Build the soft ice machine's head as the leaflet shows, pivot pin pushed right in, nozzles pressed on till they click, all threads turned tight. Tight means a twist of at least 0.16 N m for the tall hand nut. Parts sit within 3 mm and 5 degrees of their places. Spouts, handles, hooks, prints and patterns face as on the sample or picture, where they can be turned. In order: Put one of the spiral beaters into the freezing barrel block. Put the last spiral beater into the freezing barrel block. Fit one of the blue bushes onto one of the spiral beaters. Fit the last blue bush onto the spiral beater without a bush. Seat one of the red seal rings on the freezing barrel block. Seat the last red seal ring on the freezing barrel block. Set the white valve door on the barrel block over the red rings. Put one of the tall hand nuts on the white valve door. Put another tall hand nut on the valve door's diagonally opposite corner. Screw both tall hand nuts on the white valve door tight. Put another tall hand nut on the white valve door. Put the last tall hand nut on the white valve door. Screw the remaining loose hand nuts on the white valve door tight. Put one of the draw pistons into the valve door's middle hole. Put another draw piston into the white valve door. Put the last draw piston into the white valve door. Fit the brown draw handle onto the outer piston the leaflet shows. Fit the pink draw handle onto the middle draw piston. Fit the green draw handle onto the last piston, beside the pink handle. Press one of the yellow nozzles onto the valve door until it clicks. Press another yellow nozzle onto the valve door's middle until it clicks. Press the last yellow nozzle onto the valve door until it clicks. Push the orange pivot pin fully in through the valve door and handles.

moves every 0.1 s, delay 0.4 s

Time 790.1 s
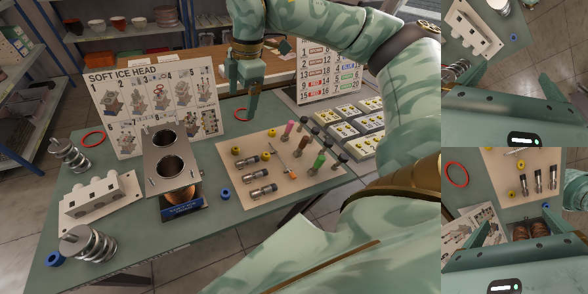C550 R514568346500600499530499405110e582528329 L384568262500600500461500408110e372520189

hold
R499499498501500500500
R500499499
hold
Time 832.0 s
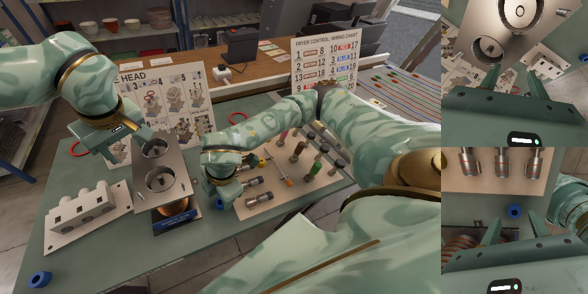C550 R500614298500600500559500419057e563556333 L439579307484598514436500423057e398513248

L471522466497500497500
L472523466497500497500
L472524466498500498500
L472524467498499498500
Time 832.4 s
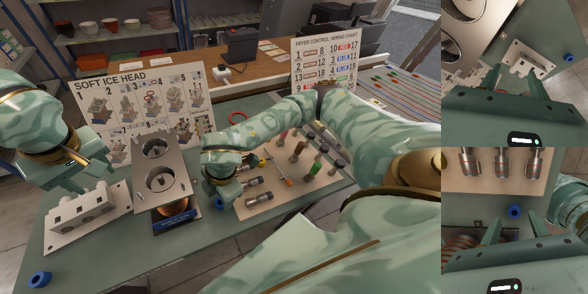C550 R500614298500600500559500419057e563556333 L427585293487599511437500423057e387517237

L472524467497499497500
L472524467497500497500
L472524467497500498500
L472523467498500498500
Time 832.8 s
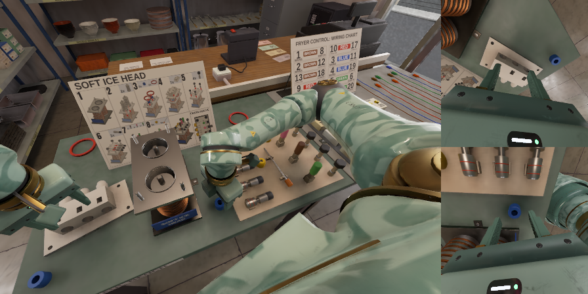C550 R500614298500600500559500419057e562556333 L414596278492599507437500423057e377523220

L472523467498500497500
L475521470498499497500
L481516477498499498500
L488510485
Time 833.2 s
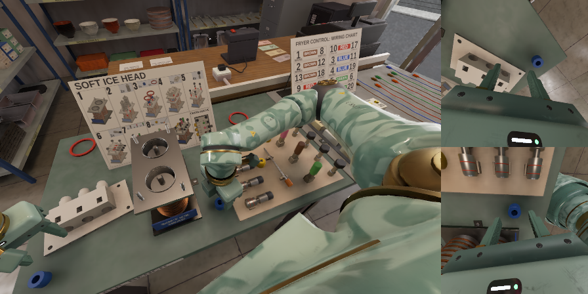C550 R500614298500600500559500419057e562556333 L402607263496600503437500423057e372529202

L495504494
L499501499
L500500500
hold
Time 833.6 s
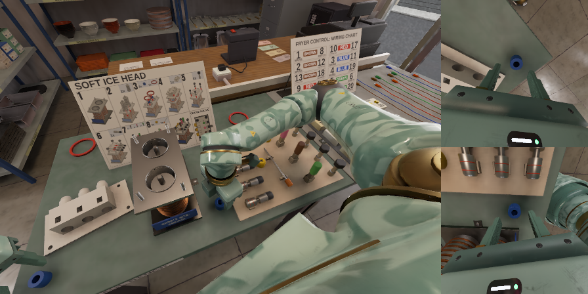C550 R500614299500600500559500419057e563556333 L392615251500600501437501422057e371534187

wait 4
L502508501
L503517502500501500500
L502519502
L502518501
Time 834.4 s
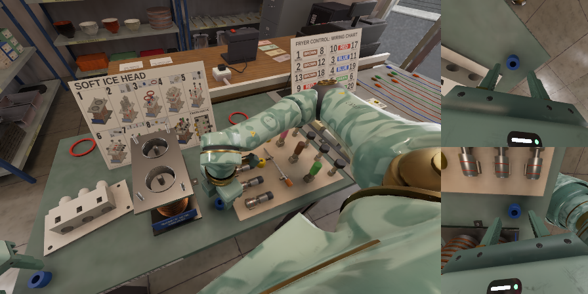C550 R500614298500600501559500419057e562556333 L391616250500600501437500422057e372534186

L501515500
L500510500
L500504500
hold
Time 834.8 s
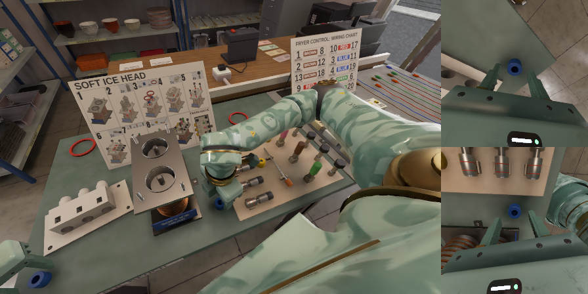C550 R500614298500600501559500419057e562556333 L392624251500600500437500423057e371537189

hold
L500500500500500501460
L500500500500500500460
L501500499500500500461
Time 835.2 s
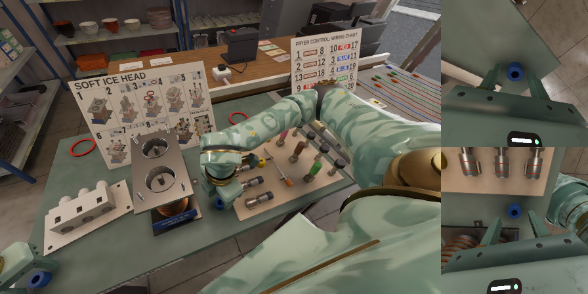C550 R500614298500600501559500419057e562556333 L392626251500600500437500423057e371539190

hold
hold
hold
L500488500
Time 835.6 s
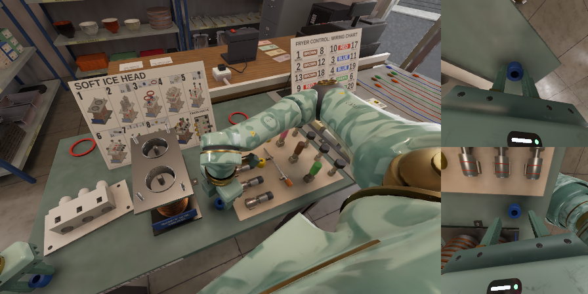C550 R500614298500600501559500419057e562556333 L392626251499600501437500423029e371539190

L503476501
L515469509
L528466518499500500500
L534465523
L534466523
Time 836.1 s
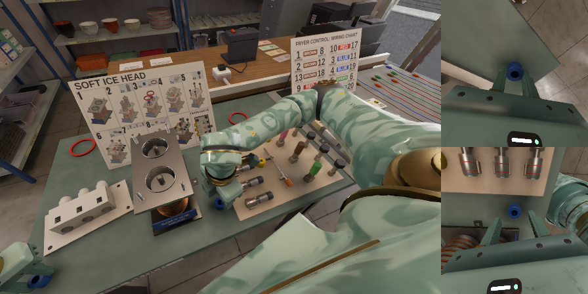C550 R500614298500600500559500419057e562556333 L392625251499600501437500423029e371538189

L534466522500500499500
L534466521e506481533
L534466522
L533466522
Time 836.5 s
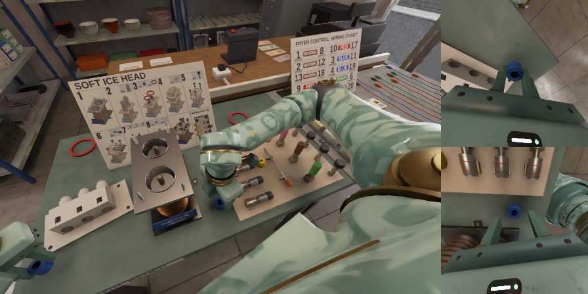C550 R500614298500600500559500419057e562556333 L402610258499600500437499422029e371533197

L533466522
L534466522
L534466522
L534466522
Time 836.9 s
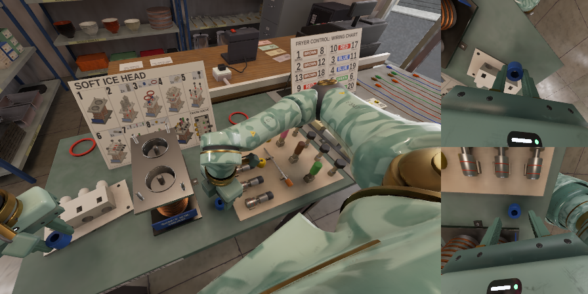C550 R500614298500600501559500419057e562556333 L417595268499600500437499422029e374525212

L534467521500500499500
L535469522
L537477524
L539489526
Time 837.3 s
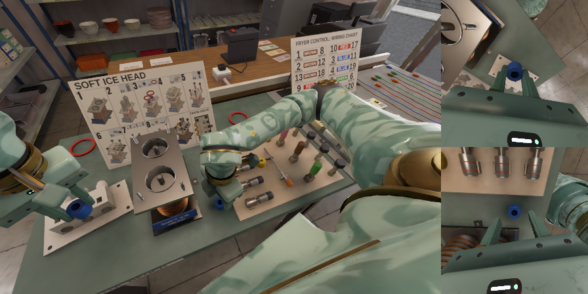C550 R500614298500600501559500419057e562556333 L434578280499600500437499422029e384514231

L536510524
L529529520
L520531514
L513523509
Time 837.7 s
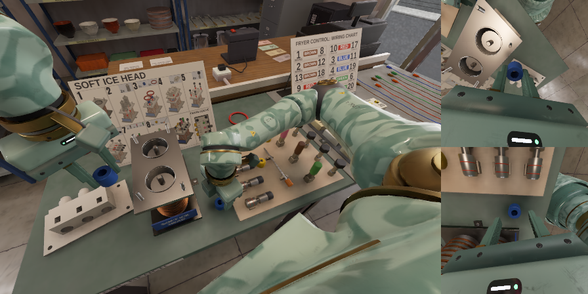C550 R500614298500600501559500419057e562556333 L447567289500600499437499422029e394508242

L506512503
L501504500
hold
hold
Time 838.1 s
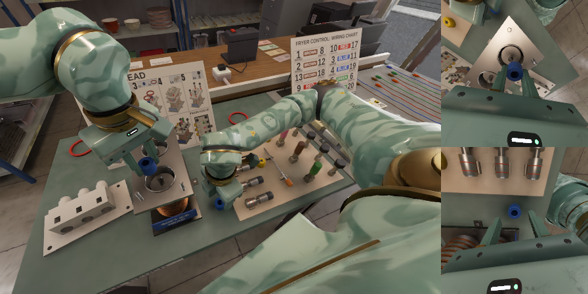C550 R500614298500600500559500419057e562556333 L461575298500600499437499422029e404513253

hold
hold
L500501500
L500503500
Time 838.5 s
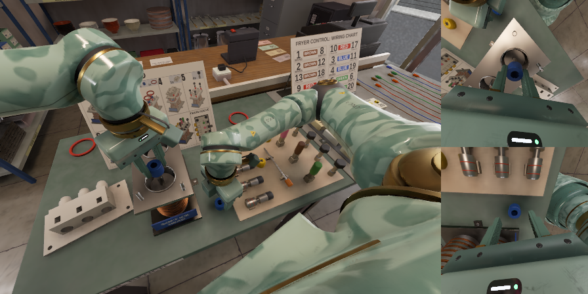C550 R500614298500600501559500419057e562556333 L462578299500600500437500422029e406515255

L500504500
L500505500
L500505499
L500505499
L500505500
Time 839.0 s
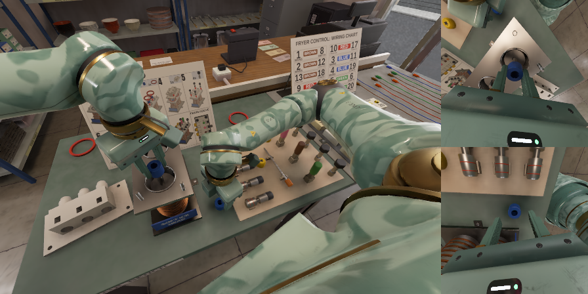C550 R500614298500600500559500419057e562556333 L462579299500600500437500422029e405516255

L500505500
L500505499
L500505499
L500505500
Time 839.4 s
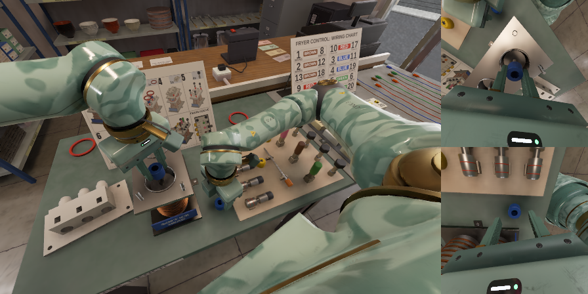C550 R500614298500600500559500419057e562556333 L462582299500600500437500422029e405517255

L501505500
L501505500
L500505499
L500506499500501500500
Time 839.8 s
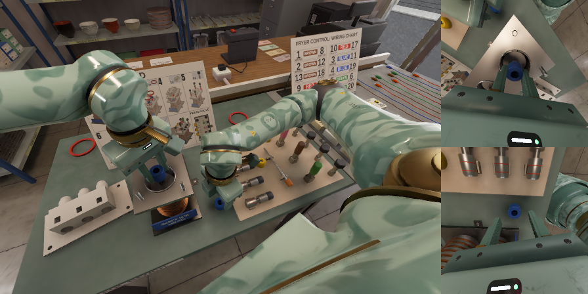C550 R500614298500600501559500419057e562556333 L462585299500600500437500422029e405519256

L500505499
L501505499
L501505500
L500505500
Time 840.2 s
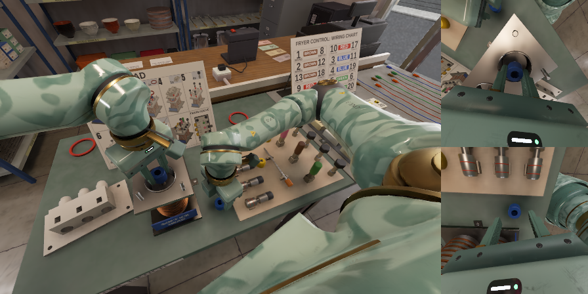C550 R500614298500600500559500419057e562556333 L462587299500600500437500422029e405520256

L500505500
L500505499
L500505499
L500505500
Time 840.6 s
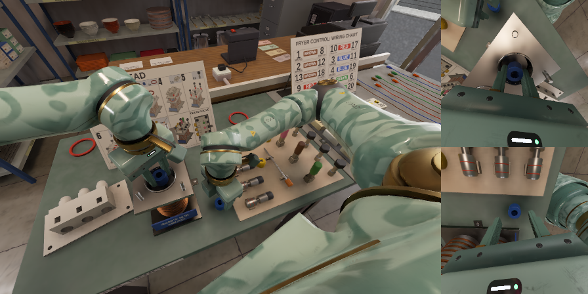C550 R500614298500600500559500419057e562556333 L462590299500600500436500423029e405522257

L500505500
L501505499
L501505499
L500500500
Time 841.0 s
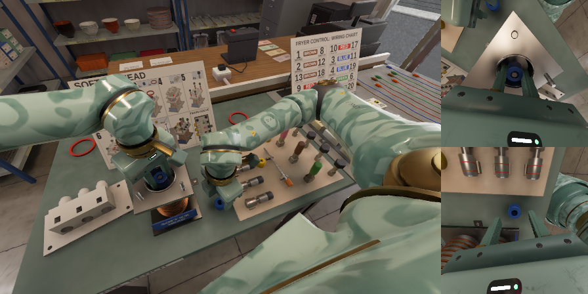C550 R500614298500600501559500419057e562556333 L462592299500600500436500423029e405523257

hold
hold
hold
hold
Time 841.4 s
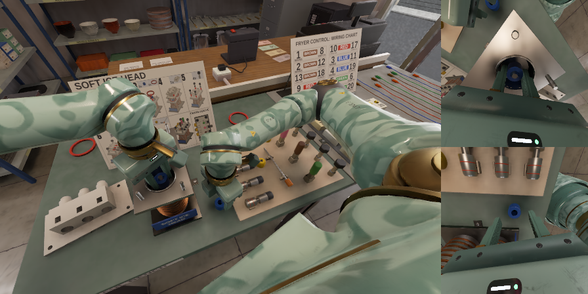C550 R500614298500600501559500419057e562556333 L462593299500600500436500423029e405524257

hold
L501500499500500500510
L501500499500500500508
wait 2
R500501499 L500497499
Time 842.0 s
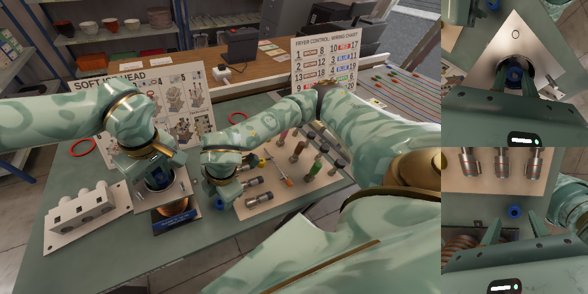C550 R500614298500600501559500419057e562556333 L462593299500600500436500423038e405523257

R499508499 L500488499
R499516499 L500479499
R499519499499500500500 L500470500
R500518500 L497467499
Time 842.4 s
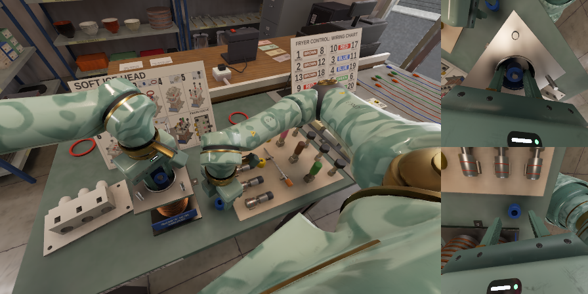C550 R500614298500600501559500419057e562556333 L462593299500600500436500423037e405524257

R500514500 L481478499
R500509500500500500460 L463492498
R499505499500500500460 L454498498
R500502499500500500460 L454498498
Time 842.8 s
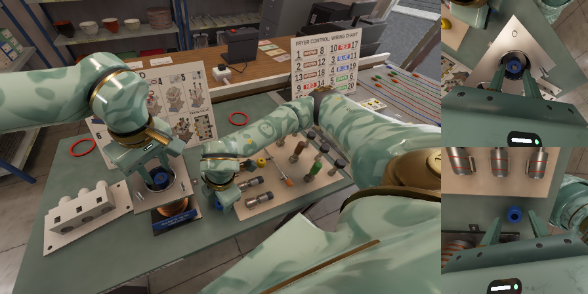C550 R499621298500600500559500419057e562559332 L462582299500600500436500423037e405518256

R501500499501500500490 L455499498
R501500499500500500490 L455499498
R500500500500500500490 L455498498
R500500500 L455498498
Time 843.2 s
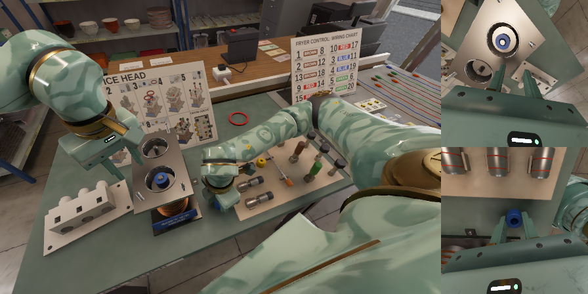C550 R499625298500600500559499419030e563562331 L446578298500600500436500423037e398514248

L455498498
L456498498
L455499498
L456498499
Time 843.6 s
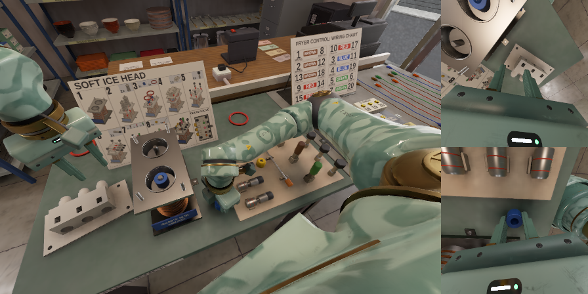C550 R499625298500600500559500419030e562562331 L423578297500600500436500423037e387514235

L465498499
L477499499
L489499499
hold
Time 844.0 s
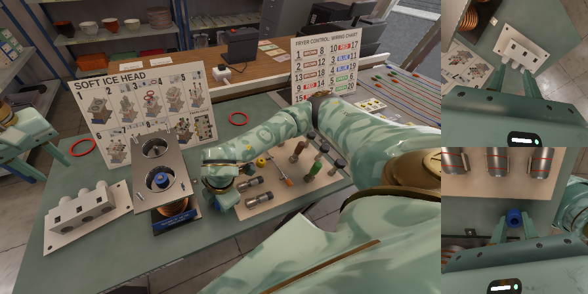C550 R499625298500600500559500419030e562562331 L405578297500600500436500423037e383514230

hold
L501500500501500500500
hold
hold
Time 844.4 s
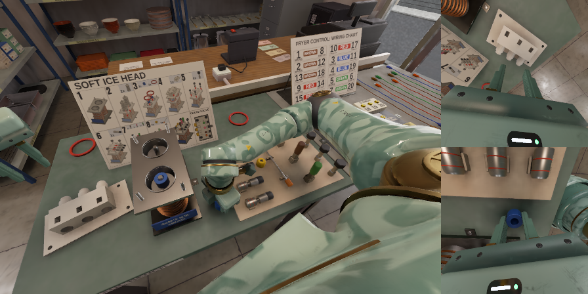C550 R499625298500600500559500419030e562562331 L397577296500600500436499423037e382514226

R501489500
R501475500
R501462499
R500452500
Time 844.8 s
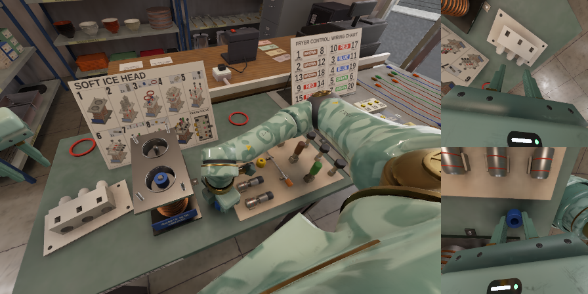C550 R499625298500600500559500419030e562562331 L397577296500600500436500423037e381514226

R500448500
R500448500
R497449502
R492451505e487468504
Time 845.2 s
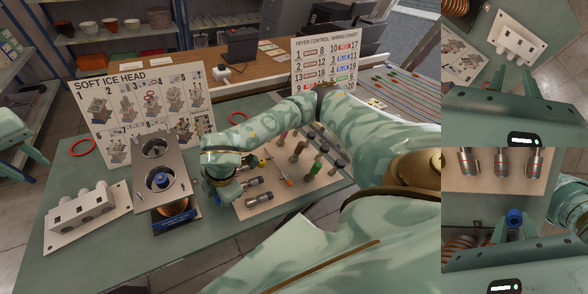C550 R499609298500600500559500419030e562554334 L397577296500600500436500423037e381514226

R480458511
R468468517
R459481522
R456492525
